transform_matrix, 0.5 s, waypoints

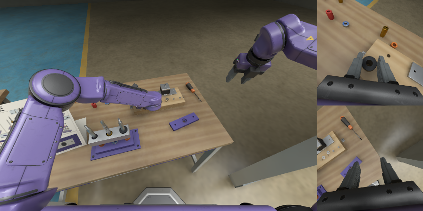R 546 -332 313, 34 -6 -94, -17 -99 0, 50. L 617 130 98, 58 50 -64, 66 -76 0, 37. Base. Head 0 50. Camera 128 -1 636, 64 0 -77, 0 -100 0
right matrix: 0.926 -0.171 0.336 0.546 -0.161 -0.985 -0.059 -0.332 0.341 0.001 -0.940 0.313; gripper: 0.050
left matrix: 0.482 0.656 0.581 0.617 0.423 -0.755 0.501 0.130 0.767 0.005 -0.642 0.098; gripper: 0.037
base: 0.000 0.000 0.000
head: -0.001 0.872

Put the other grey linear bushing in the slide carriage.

right matrix: 0.926 -0.172 0.336 0.546 -0.161 -0.985 -0.060 -0.331 0.342 0.001 -0.940 0.313
left matrix: 0.481 0.657 0.580 0.541 0.422 -0.754 0.503 0.236 0.768 0.003 -0.640 0.274; gripper: 0.032
